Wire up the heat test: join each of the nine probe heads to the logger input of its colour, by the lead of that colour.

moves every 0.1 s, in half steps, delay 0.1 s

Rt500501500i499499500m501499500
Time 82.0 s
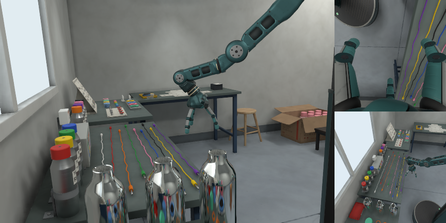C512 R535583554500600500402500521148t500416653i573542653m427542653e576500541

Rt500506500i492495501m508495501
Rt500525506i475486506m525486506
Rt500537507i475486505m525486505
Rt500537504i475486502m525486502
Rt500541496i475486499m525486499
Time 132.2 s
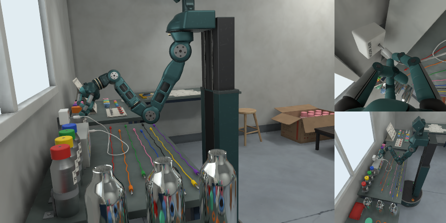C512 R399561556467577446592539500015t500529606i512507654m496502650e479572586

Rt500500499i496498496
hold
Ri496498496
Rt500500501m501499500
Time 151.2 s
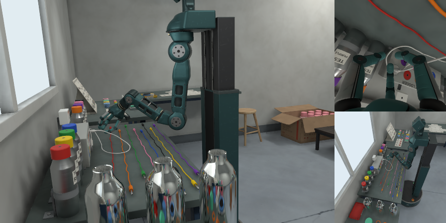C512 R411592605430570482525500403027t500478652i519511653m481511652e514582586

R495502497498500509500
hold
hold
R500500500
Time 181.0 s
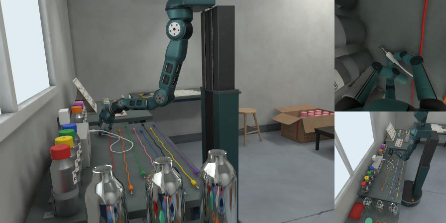C512 R398608639453588507580545460021t500529607i516509653m492505650e496553598

hold
hold
hold
hold
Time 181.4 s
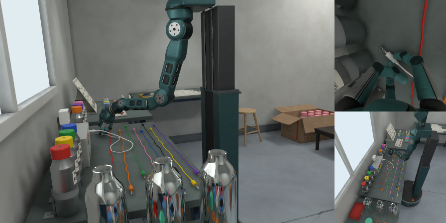C512 R398608639453588507580545460020t500529607i515509653m493504649e496553598

Ri480488488
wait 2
R502482500500498498500
R504456499502496498500
R512424497511492494500
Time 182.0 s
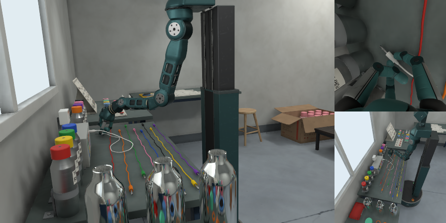C512 R398604639454589506581545462020t500529607i516509653m493504649e497553597

R526404488519488486500
R543390474529484473500
R557386463535482466500
R563386449533484464500
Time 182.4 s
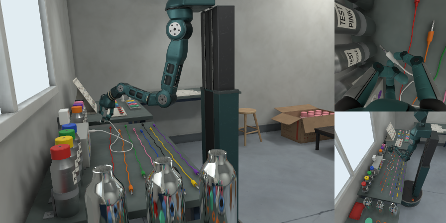C512 R407582635468593520591536479020t500529607i516509653m493504649e499554594

R560388440528488467500
R554390429521492475500
R546392420515494482500
R539392416510492490500
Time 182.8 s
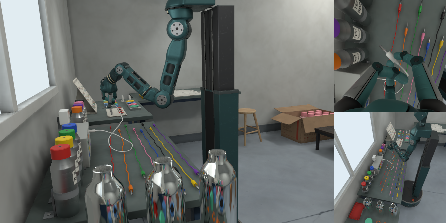C512 R419558620483593534597521490020t500529607i516509653m493504649e494553590

R532394411510490498500
R522398403507488505500
R511406393504486509500
R495422384501480514500
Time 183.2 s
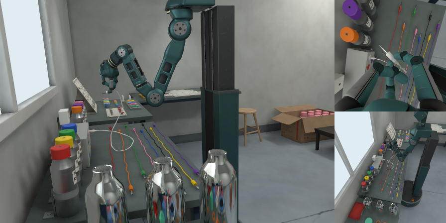C512 R424537600477590537597525499020t500529607i516509653m493504649e482548582

R479438376500474516500
R462458373501470516500
R452480373505466515500
R448508376511466514500
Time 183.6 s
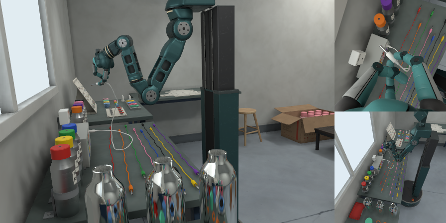C512 R417527577462586533592534517020t500529607i516509653m493504649e478545571

R448532386516466515500
R455556418515472513500
R463568453512478510500
R472558484
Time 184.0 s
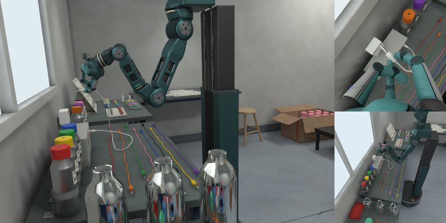C512 R405537556447578533582539542020t500529607i516509653m493504649e488549567

R482542502501494504500
R491522506
hold
R500502500
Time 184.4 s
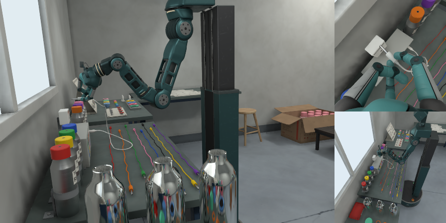C512 R403542556445577532581540544020t500529607i516509653m493504649e491550569

hold
hold
hold
R500504502
R500516500e498516498
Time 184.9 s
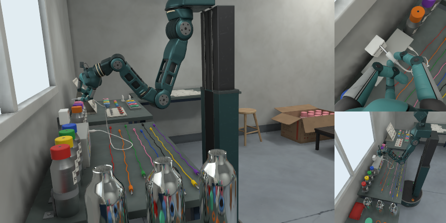C512 R403543556445577532580540544020t500529607i516509653m493504649e491550569

R500534500e498534498
R500546500e500544500
R500554500e505546503
R500550500e502544502
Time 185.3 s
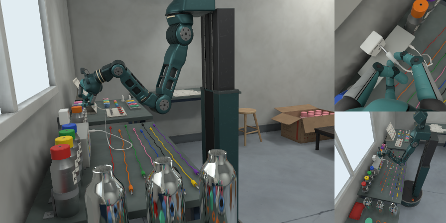C512 R403552556445577532581540544020t500529607i516509653m493504649e492559570

R500544500e500542500
R500538500e498540498
R500532500e493538495
R500516500e490526494
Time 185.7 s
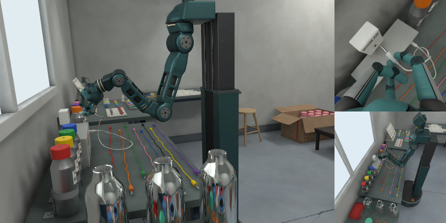C512 R403561556445577532580540544020t500529607i516509653m493504649e491568570

Re493508495
hold
hold
hold
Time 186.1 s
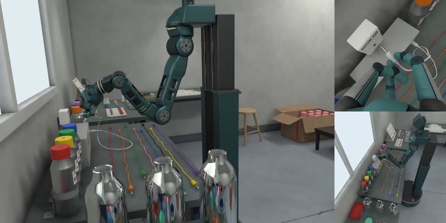C512 R403561556445577532580540544020t500529607i516509653m493504649e491569569

hold
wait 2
R497504497501496496500
R495506495503492493500
R492506493503490493500
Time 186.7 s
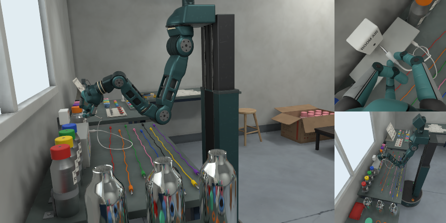C512 R403562556445578531580539545020t500529607i516509653m493504649e490569569

R492506493501490496500
R490504494502494498500
R487502495
R487500497
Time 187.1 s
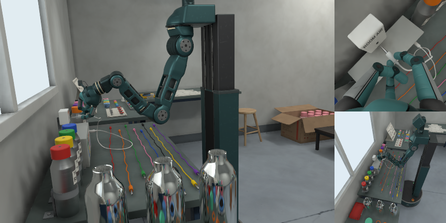C512 R401563554446579529579535551020t500529607i516509653m493504649e488568569

R489502498
R489502498
R489500498
R492500500
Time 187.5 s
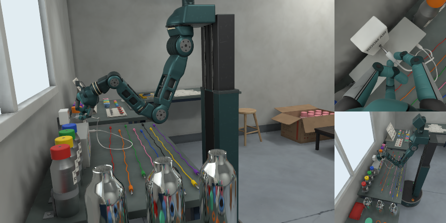C512 R398563554446579529579535551020t500529607i516509653m493504649e487568569

hold
hold
hold
hold
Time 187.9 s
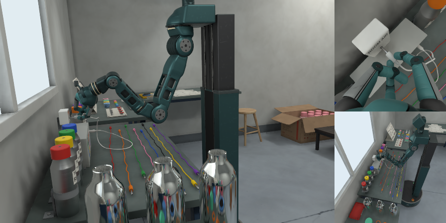C512 R397563554446579529579535551020t500529607i516509653m493504649e486567569

R498500498
R493498497
R489498496
R487500497
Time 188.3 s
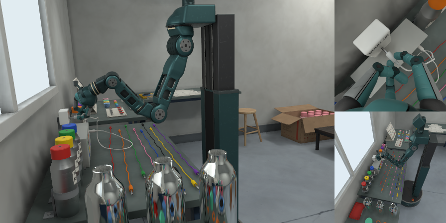C512 R396563553446579529579535551020t500529607i516509653m493504649e485567568

R485498497
R485498495
hold
R491500496
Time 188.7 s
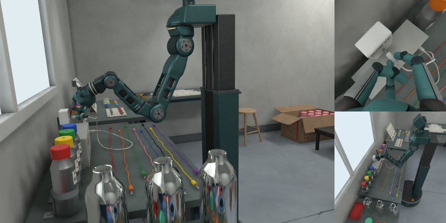C512 R395563553447579530579534550021t500529607i516509653m493504649e484566568

hold
hold
Rt500500499i499500499m501500498
Ri499499498m490506499
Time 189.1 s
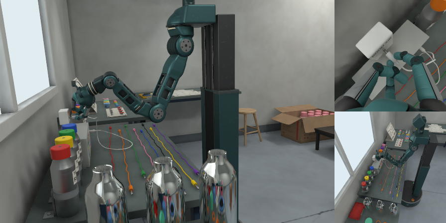C512 R395563553446579529579535550021t500529607i517510653m493504649e484566568

Rt500500499i498499497
Ri495497496m490506498
Ri495497497m493504501
Rt500500501i494496498m498501502
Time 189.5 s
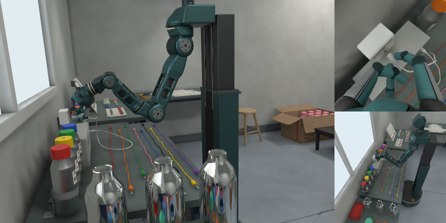C512 R394563553446579529579535551029t500529606i516509651m482510647e484566568

Ri494496500m501500503
Ri494497501
Ri495497501
Rm501499500
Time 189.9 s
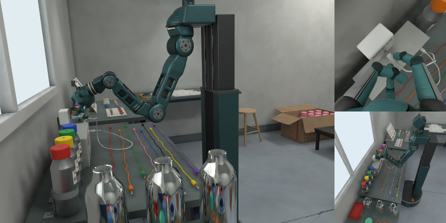C512 R394563553446579529579535551027t500530606i514508654m483510650e484566568

Ri497498499
Ri498499497
R500504500i500500496
R510502506498508502500i502501497
R519500512497516507500i501501496
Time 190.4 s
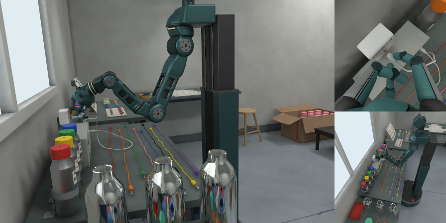C512 R394563553446579529579535550027t500529607i515509652m483510650e485567568

R521500512497512507500i501501499
R516502509499504504500i500500501m501500501
Ri500500503m501500502
hold
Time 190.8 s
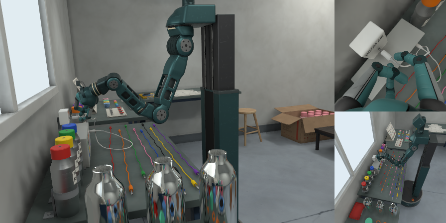C512 R398563555445577532581539544028t500530607i516509650m483510650e488568569

hold
Rm501499501
Ri491495500m509495501
Ri488493498m512493498
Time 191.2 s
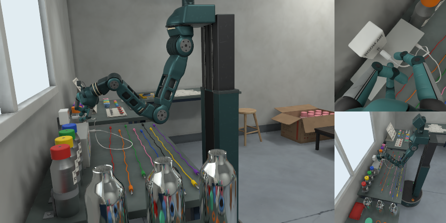C512 R398563555445577532581539544027t500529607i516509652m484509652e488568569

Ri489494497
Ri492495496m508495496
Ri487493493m513493493
Ri483490490m518490490
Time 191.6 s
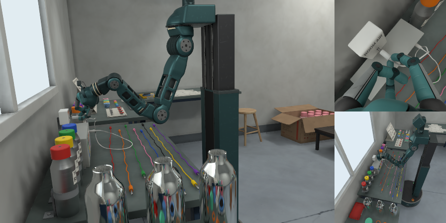C512 R398563555445577532581539544018t500529607i510505653m490506652e488568569

Ri481489488m518489489
Rt500500498i480488486m519489487
Rt500500499m520488486
Ri480488485m520488485
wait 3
R496500499
R491500498
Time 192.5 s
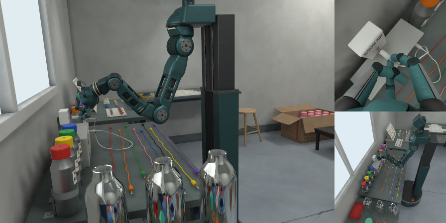C512 R398563555445577532581539544016t500529606i509505652m491505652e488568569

R485500495
R480500494
R476500493
R472500492
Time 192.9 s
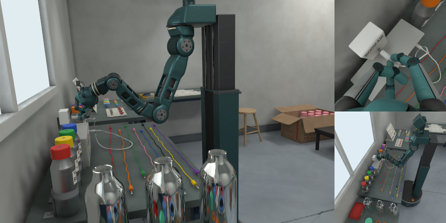C512 R397563555446578533581538544017t500529606i509505652m491505652e486567568

R470500492
R472502492
hold
Rt500500501i493496497m507496497
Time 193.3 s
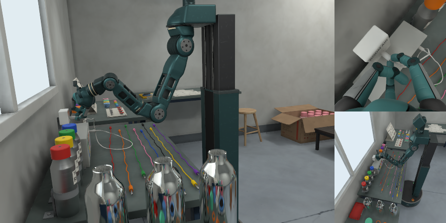C512 R394563554446578533582538544017t500529606i509505652m491505652e485566567

Ri489494495m511494495
Ri485491493m516491492
Ri483490492m517490491
R491502498t500500499i482490490m518489489
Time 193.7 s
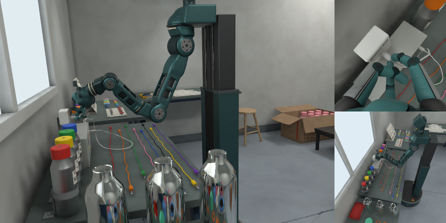C512 R394563554446578533581538544018t500529607i509505652m490506653e485566567

R498504500i480489487m520488487
R502504502
R505504503
hold
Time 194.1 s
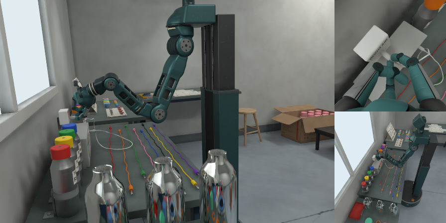C512 R395563554445577532581539544017t500529606i509505653m491505653e486567568

hold
hold
R502502502t500500501i511506500m492505500
Ri510506499m490506499
Ri510506499m490506499
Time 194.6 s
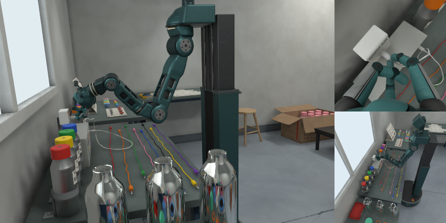C512 R395563555445577532581539544018t500529606i509505653m490506653e486567568

Rt500500499i507504500
R502500500i500500501m500500501
Ri497499501m503498501
hold
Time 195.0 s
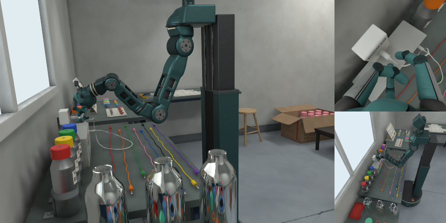C512 R395563555445577532581539544031t500529606i519511652m482511652e486567568

Rt500500501
hold
hold
R511482495506498499500
R525466494516496499500
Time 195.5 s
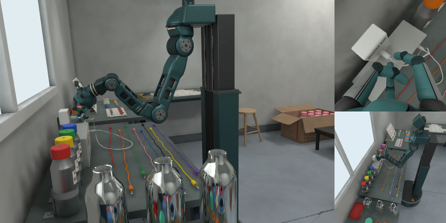C512 R396563555445577532581539544027t500530606i516509653m484509653e486567567

R536464504534492497500
R539474518550486495500
R536486533563482490500
R533496546573480488500
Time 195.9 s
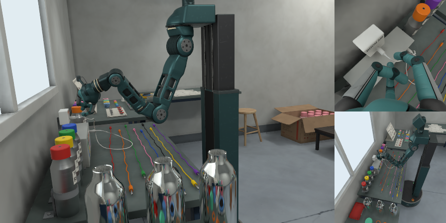C512 R403556557444567549578521559027t500530606i516509653m485509653e489568565

R528500551577480485500
R526504552576480483500
R526504554575478479500
R528506555575480477500
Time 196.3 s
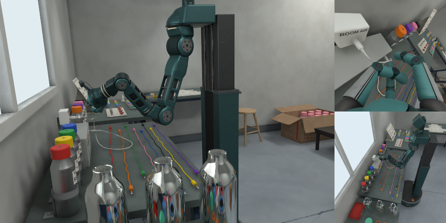C512 R409556568442541571567475570027t500529606i516509653m485509653e497571570

R529510559574482474500
R528510561573482470500
R526512564570484466500
R524512564570486464500
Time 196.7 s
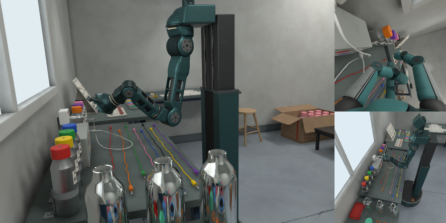C512 R416557581437513576547428551027t500530606i516509653m485509653e506574577

R523512567569486460500
R519512568566486457500
R513512571565488453500
R506510572563490451500
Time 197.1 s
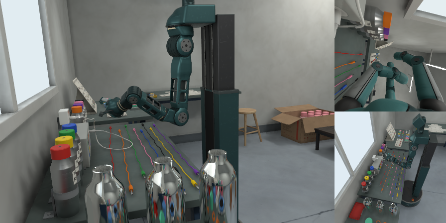C512 R420559595430497572516402512027t500530606i516509653m485509653e515576584

R498510574560490448500
R492512575557490444500
R487512579555490441500
R483512580552490439500
